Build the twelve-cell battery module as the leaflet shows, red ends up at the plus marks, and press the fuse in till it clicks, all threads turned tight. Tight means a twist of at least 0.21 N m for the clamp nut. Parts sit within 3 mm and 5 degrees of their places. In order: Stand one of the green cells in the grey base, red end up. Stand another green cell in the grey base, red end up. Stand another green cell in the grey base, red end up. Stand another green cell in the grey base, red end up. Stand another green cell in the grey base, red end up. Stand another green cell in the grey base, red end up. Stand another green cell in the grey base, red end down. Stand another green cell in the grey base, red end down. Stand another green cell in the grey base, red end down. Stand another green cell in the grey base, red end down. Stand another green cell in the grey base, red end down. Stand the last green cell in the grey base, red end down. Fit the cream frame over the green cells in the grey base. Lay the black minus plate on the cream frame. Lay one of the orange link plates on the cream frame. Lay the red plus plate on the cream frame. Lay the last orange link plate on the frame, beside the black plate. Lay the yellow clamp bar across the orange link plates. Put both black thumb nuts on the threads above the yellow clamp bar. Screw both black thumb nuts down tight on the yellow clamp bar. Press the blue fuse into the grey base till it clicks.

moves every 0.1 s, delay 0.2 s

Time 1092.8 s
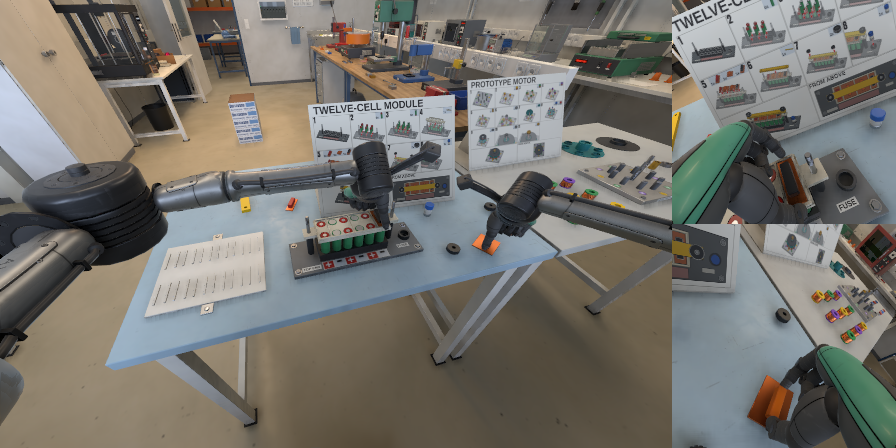C542 R594606352501600500569499572022t514522624i515571625m506545563r490542556l478542551e616541259 L525586354530595509527501404038t515490625i515417625m506457574r490459564l478460558e435540299 E506535

Lt501487498i501512498m500500497
R499498500 L499498500t500492499i500507499m500500497r500500497l501500498
R498489499500499500500 L497490501t500495500i500505500m500500497r500500497l500500498
R493479497500498500500 L492481504500501501500t500496500i500503500m500500497l500500498
R482474492500495500500 L478479510499503504500t500497500i500502500r500499498l500499498
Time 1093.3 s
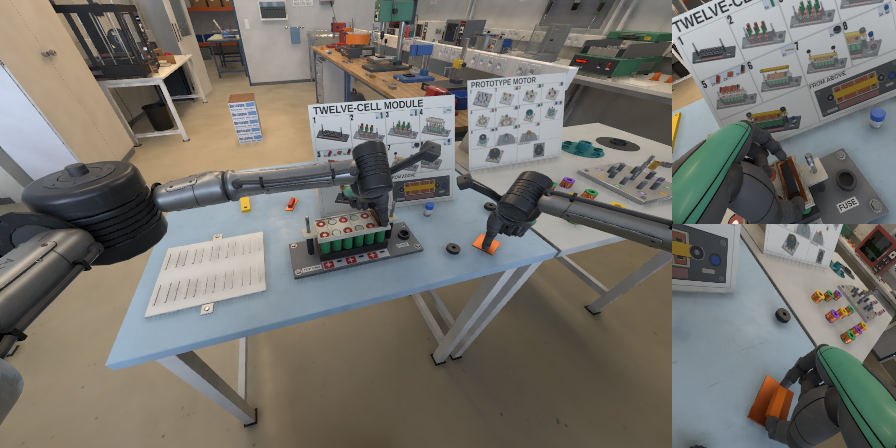C543 R594606352501600500569500572022t514522624i515571625m506545563r490542556l478542551e616541259 L524586354530595509527500404030t515484624i515421625m506456570r490460561l479460556e434540299 E506535

R470474487500491500500 L464484517498504506500t499502500i500497500m500500506r500500505l500501504e480486497
R462478484499488499500 L458489521498505507500i499496500
R460482484499488499500 L459493521499506508500i500497500l500501504
R474490490500492500500e500494501 L475497513r500500502l500500502
L492499504
